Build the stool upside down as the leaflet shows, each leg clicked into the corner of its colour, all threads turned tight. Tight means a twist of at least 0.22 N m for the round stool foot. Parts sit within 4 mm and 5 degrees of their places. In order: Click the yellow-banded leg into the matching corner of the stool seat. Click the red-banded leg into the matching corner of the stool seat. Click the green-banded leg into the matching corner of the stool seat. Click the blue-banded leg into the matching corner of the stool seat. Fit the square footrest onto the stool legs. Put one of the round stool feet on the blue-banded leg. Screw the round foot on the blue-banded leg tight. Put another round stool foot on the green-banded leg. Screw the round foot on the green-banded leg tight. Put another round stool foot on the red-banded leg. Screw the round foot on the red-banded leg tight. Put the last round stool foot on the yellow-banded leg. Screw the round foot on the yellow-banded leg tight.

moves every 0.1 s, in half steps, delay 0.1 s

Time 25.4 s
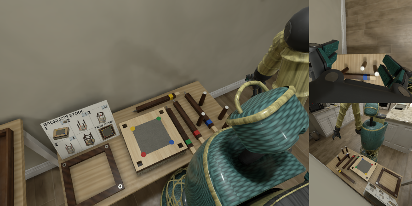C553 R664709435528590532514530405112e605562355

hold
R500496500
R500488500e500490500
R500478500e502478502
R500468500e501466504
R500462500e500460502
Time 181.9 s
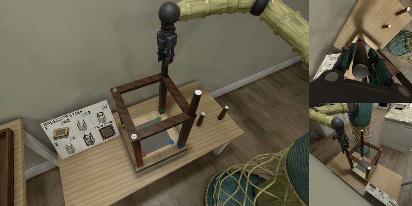C553 R518646428500600500571500429045e631593469

R500498498500430500500
R500498498500408500500e498506500
R500498498500402500500
R500500498500400500500
R500498498500398500500
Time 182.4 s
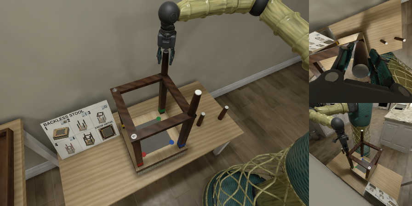C553 R518646428501600499600499494045e631593469

R500500498500400500500
R500500498500398500500e498504500
R500498498500398502500
R500498498500400502500
R500498498500400500500
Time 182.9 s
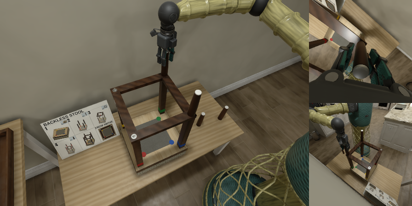C553 R518646428500600499563500578045e631594469

R500498498500400500500e496508500
R500500498500398500500
R502500500500398500500
R500498500500400502500
R500498498500400502500
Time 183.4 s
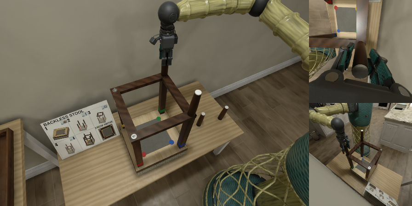C553 R518646428501600499474501596045e631594469

R500498496502398500500
R500498498502398500500
R500500498500400500500e498506500
R500500498500400500500
R500500498500398500500
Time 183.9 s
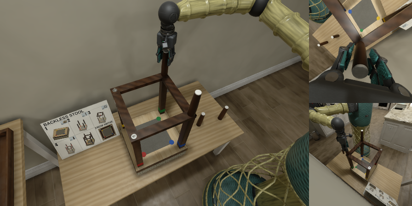C553 R518646428501600499406501535045e631594469

R500498498500400500500
R500498498500400500500
R500498498500398500500e498504500
R500498498500400500500
R500500500500400500500
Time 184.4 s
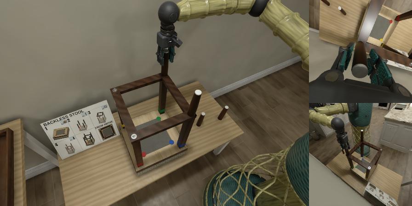C553 R518646428501600499417500444045e631594469

R500498500500398500500
R502498498500398500500e500504500
R502498496500400502500
R500500498500400502500
R500498498500424500500
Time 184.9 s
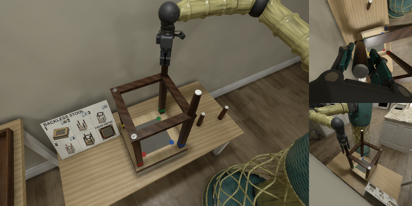C553 R518646428500600499497499400045e631595469

R500500498500466500500
R500500498500492500500
hold
R500498498502502500482
R500498498502516500500
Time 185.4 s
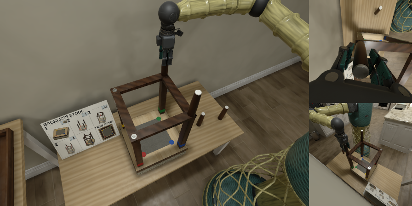C553 R518646428501600499521499402045e631595469

R500498498500536500500
R500498498500562500500e498504500
R500498498500586500500
R500498498500598500500
R500498498500600500500
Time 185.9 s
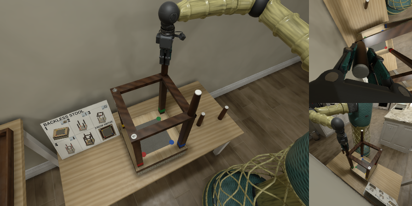C553 R518646428500600500468500405031e631595469

R500498498500600500500
R500498498500602500500e498502500
R500498498500602500500
R500498498500602500500
R500498498500602500500
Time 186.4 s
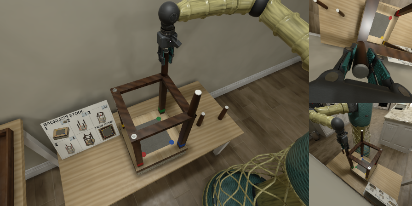C553 R518646428501600500405500470031e631594469

R500498498500602500500e498504500
R500498498500600500500
R500498498500602500500
R500498498500602500500
R498498498500600500500
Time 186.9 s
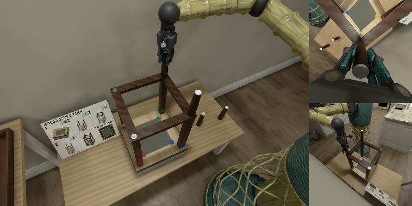C553 R518646428501600500420501560031e631594469

R498498498500600500500
R500498498500602500500e498506500
R500498498500602500500
R500498498500600500500
R500498498500602500500
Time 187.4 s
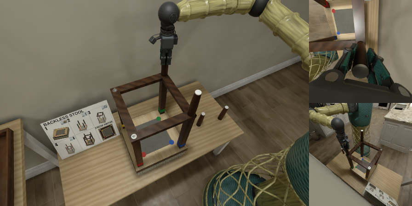C553 R518646428501600500502500600031e631594469

R498498498500602500500
R498498498500602500500
R500498498500602500500
R500498498500600500500e500502500
R500498498500600500500
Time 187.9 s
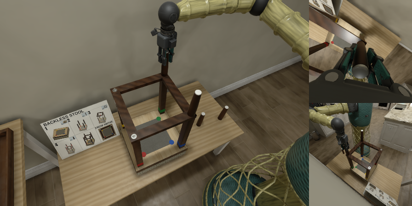C553 R518647428501600499583500556031e631593469

R500498498500600500500
R500498498500602500500
R500498498500602500500e498504500
R500498498500602500500
R500498498500602498500
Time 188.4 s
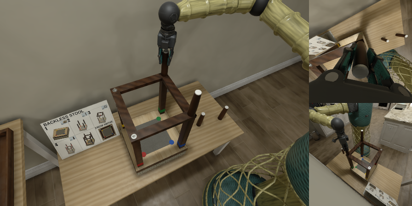C553 R518647428500600499594500466031e631593469

R500498498500582498514
R500498498500524500500
R500500498500464500500
R500500498500424500500
R500500498500406500500e498506500
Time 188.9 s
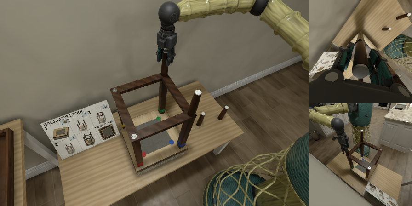C553 R518647428500600499579499439045e631593469

R500498498500400500500
R500500498500398500500
R500498498500398502500
R500498498500400502500
R500498498502400500500e498504500
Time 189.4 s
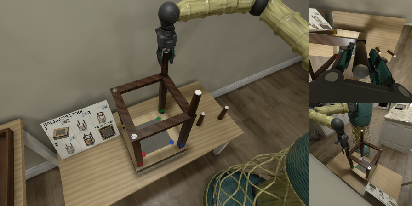C553 R518647428500600499594500535045e631593469

R500500498502398500500
R500500498500398500500
R500496498500400500500
R502498498500400500500
R500500498500400500500e498506500
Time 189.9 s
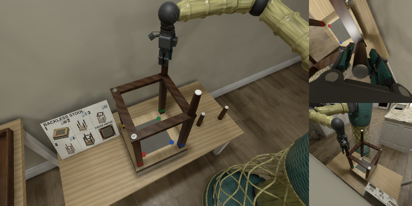C553 R518646428501600500526500597045e631593469

R500500498500400500500
R500500498500400500500
R500496498500400502500
R500498498500400500500
R500498498500398500500e498504500
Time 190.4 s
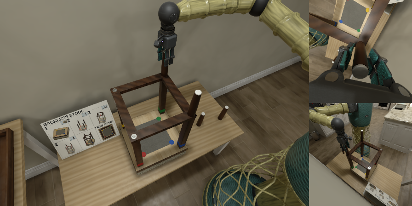C553 R518646428500600499437501577045e631594469

R500500498500400500500
R500500500500398500500
R500498498500400500500
R500498498500400500500e498504500
R500498498500398502500
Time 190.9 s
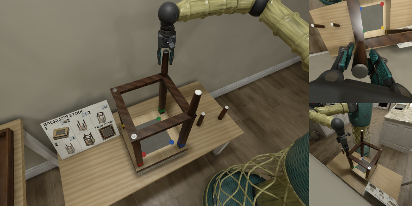C553 R518647428501600499400501494045e631594469

R500500498500398502500
R502498498500398500500
R500498498502400500500
R500498498500400500500e496506500
R500498498500398500500
